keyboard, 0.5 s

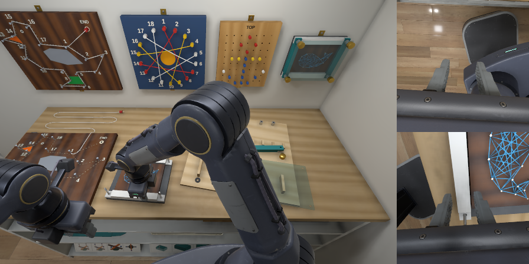R -184 644 306, -5 100 1, 7 0 100, 33. L -271 482 134, 0 100 0, 100 0 -6, 40. Base. Head -16 47. Camera 703, 0 73 68, 100 0 0

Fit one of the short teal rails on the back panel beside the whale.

R> r6 j1
